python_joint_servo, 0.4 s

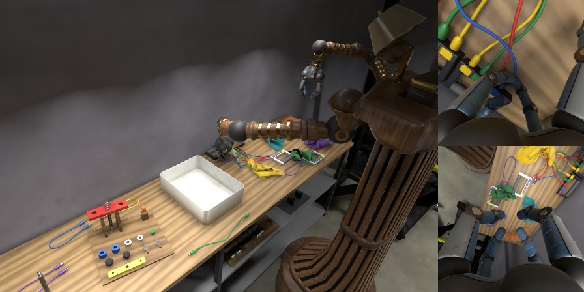R joints 45 105 -72 120 112 -97 90, 536 -124 487, 0 0 -100, 98 -20 0, 44, tips 0 -32 178, 31 0 179, 0 31 178, -32 0 179. L joints 41 78 -110 71 90 -63 40, 783 296 21, 2 -11 -99, -99 -16 0, 163, tips 0 148 155, 2 0 174, 0 -34 132, -14 0 180. Torso joints 399. Base. Camera -479 1331 1170, 66 -52 -54, -59 -81 5
right.servo_j([0.787, 1.834, -1.261, 2.096, 1.948, -1.696, 1.579])
right.gripper.move(0.044)
right.move_thumb(0.000, -0.032, 0.178)
right.move_index(0.031, 0.000, 0.179)
right.move_middle(0.000, 0.031, 0.178)
right.move_ring(-0.032, 0.000, 0.179)
left.servo_j([0.720, 1.362, -1.926, 1.240, 1.565, -1.096, 0.700])
left.gripper.move(0.163)
left.move_thumb(0.000, 0.148, 0.155)
left.move_index(0.002, 0.000, 0.174)
left.move_middle(0.000, -0.034, 0.132)
left.move_ring(-0.014, 0.000, 0.180)
torso.move(0.399)
base.move(0.000, 0.000, 0.000)

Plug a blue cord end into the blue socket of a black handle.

right.servo_j([0.786, 1.834, -1.262, 2.092, 1.947, -1.697, 1.577])
left.servo_j([0.697, 1.359, -1.923, 1.191, 1.586, -1.099, 0.660])
left.move_thumb(0.000, 0.148, 0.154)
left.move_index(0.005, -0.003, 0.175)
left.move_ring(0.001, 0.000, 0.172)
